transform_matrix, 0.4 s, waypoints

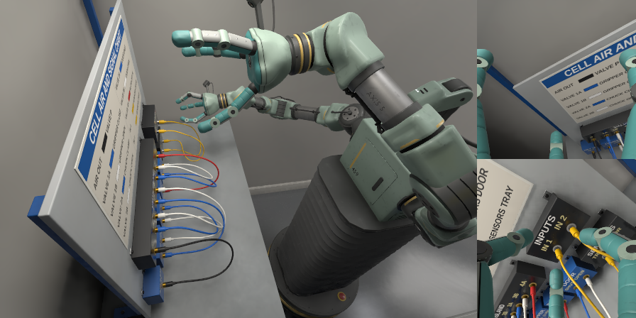R 679 -438 1121, 98 -6 -20, -21 0 -98, 60, tips 0 -38 147, 33 19 147, -33 19 147. L 655 40 1535, 98 0 -17, 0 -100 0, 142, tips 0 82 147, 71 -41 147, -71 -41 147. Base. Camera 676 392 1732, -20 -64 -74, -97 21 8
right matrix: -0.055 -0.205 0.977 0.679 -0.998 0.002 -0.056 -0.438 0.009 -0.979 -0.205 1.121; gripper: 0.060; thumb: 0.000 -0.038 0.147; index: 0.033 0.019 0.147; middle: -0.033 0.019 0.147
left matrix: 0.174 0.000 0.985 0.655 -0.004 -1.000 0.001 0.040 0.985 -0.004 -0.174 1.535; gripper: 0.142; thumb: 0.000 0.082 0.147; index: 0.071 -0.041 0.147; middle: -0.071 -0.041 0.147
base: 0.000 0.000 0.000

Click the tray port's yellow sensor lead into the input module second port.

right matrix: -0.107 -0.300 0.948 0.622 -0.994 0.011 -0.109 -0.434 0.023 -0.954 -0.299 1.145
left matrix: 0.181 0.000 0.984 0.656 -0.003 -1.000 0.001 0.040 0.984 -0.003 -0.181 1.535
base: 0.000 0.000 0.001
